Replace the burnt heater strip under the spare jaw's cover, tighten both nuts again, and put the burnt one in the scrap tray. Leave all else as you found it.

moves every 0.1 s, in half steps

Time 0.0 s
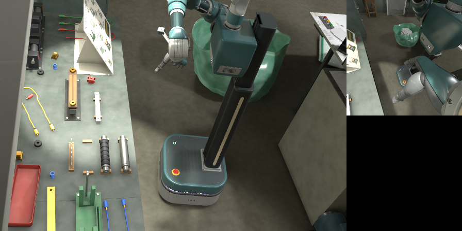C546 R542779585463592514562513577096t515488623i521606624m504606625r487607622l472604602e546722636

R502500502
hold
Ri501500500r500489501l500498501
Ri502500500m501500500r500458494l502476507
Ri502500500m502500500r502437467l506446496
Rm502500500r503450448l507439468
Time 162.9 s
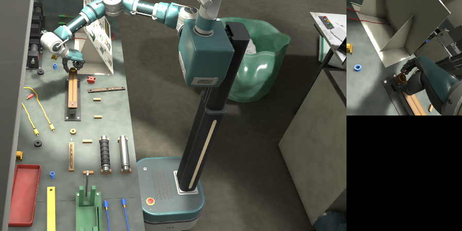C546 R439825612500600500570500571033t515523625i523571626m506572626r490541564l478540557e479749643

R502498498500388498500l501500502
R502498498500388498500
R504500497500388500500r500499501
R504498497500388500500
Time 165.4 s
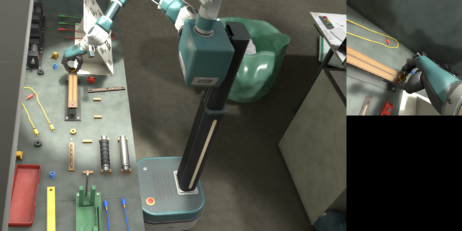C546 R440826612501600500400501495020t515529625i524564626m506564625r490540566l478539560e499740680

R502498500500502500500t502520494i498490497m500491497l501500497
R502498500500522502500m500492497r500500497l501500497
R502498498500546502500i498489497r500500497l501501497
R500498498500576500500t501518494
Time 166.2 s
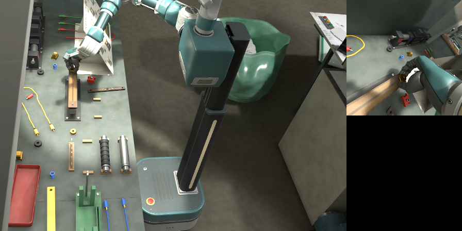C546 R440826612500600499440501580018t513530624i524562626m506563625r490541558l479540553e487745664

R500496500502614500500
R500498500502614498500
R500498500500614500500t505519494r500501499l500501499e473510433
R502498502500614500500e478488441
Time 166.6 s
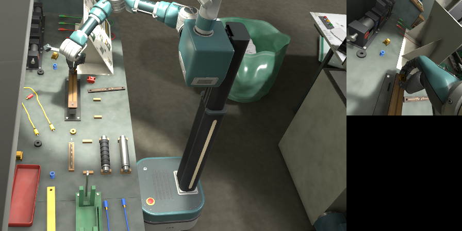C546 R439826612500600499515501599017t513530624i524561625m506563625r490541557l478541551e481749651

R502496500500614500500e481486446
R500498500500616500500i498492497r499501499
R500498502500616500500
R500498502500614500500
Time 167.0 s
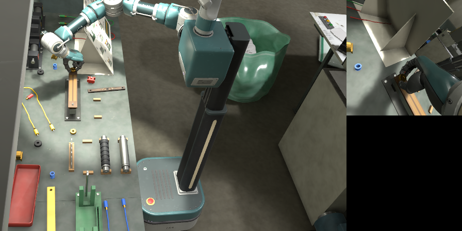C546 R439826613500600499582501558017t514530624i524562625m506563625r490542556l478541551e479750644

R502498502500614500500e503520508
R502498502500614502500t506519494i498491497r500501499
R502498502500614502500
R502500502498614502500
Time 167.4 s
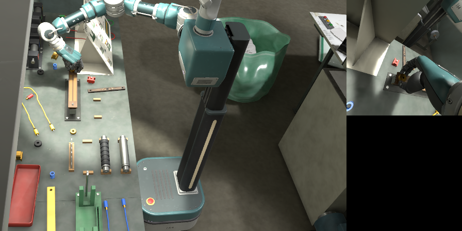C546 R439826613500600500598500483018t515530624i524562625m506563625r490543556l478542551e481753649

R502498502498608500500
R502498502498572500500
hold
R502498500500506502500
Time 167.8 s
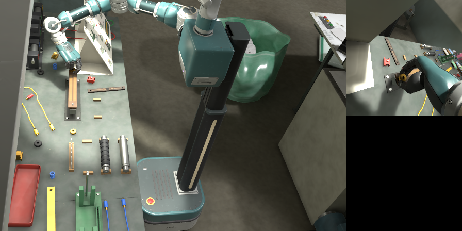C546 R439826613500600499583499444017t515531624i524563625m506564625r490543556l478542551e485754659

hold
hold
Rt502509498i499495499m500496499
R502496502t499500500i500499500m500499500
Rt500499500i500501500m500501500
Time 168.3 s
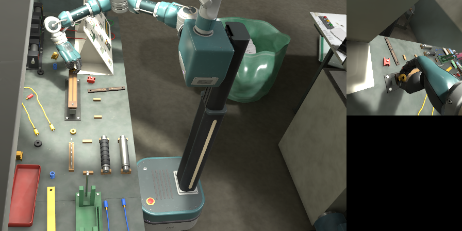C546 R439826613500600499583500444020t514529624i524564626m506565626r490543556l478542551e485754659

R502496500500496502500t500499500i500501500m500501500
R502496500500478500500t501498500i500502500m500502500
R502496500500454500500t501497500i500502500m500502500
R500498498500424500500t500495500i500506499m500505499r500499504l500500502
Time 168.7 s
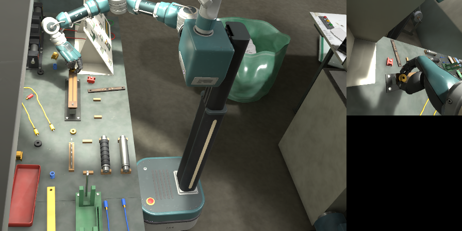C546 R439825614500600499593500463025t515527624i524566626m506568626r490543556l478542551e484754656

R499498496500400502500m500505499l500499503
R501498494500388500500t500497500m500503500r500498507l501497504
R503498495502386500500l501498505
R504496497502386500500m500499500r500501503l500500503e489474467
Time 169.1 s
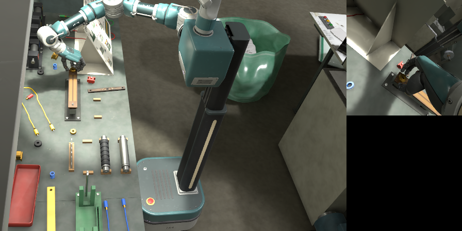C546 R439825613500600499592501538033t515523624i524571625m506572626r490541563l478539557e480752645

R502498498500386500500r500500502l500500503
R502498498500386500500r500500502
R504500497500386500500r500499503l501500502
R504498497500388500500r500499501
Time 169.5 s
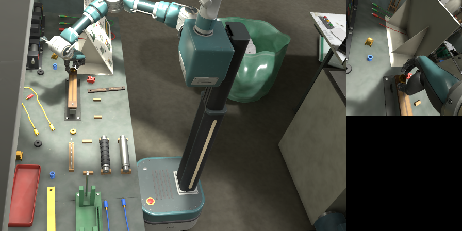C546 R439825613500600499546501589033t515523624i524571625m506571625r490541565l478539559e479746645

R504498497500388500500r500499501
R504500497500388502500
R504500497500388502500e520464547
R504500497500388500500
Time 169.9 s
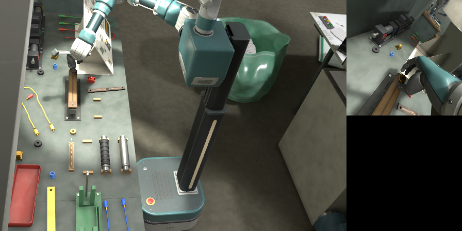C546 R439826612499600499459501591033t515523624i524571625m506571625r490540566l479539559e482739653

R504498497502386500500e536484573
R504500499500386500500e546502586
R504500499500388500500e555508590
R504502499500388500500e566518595
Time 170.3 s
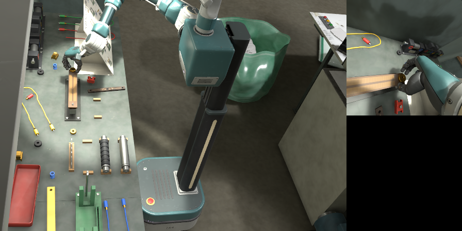C546 R440826612500600500406500535033t515523624i524571625m506571625r490540566l479539559e491737669

R504502499500394502500e569526588
R502500502498432502500
R500498500498472502500
hold
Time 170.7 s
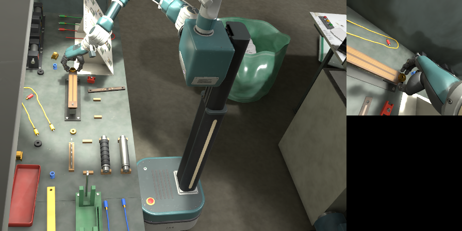C546 R440826613499600500400499494033t515523624i524571625m506571625r490540566l479539559e500740680

hold
hold
hold
Rt500503500i500498500m500497500
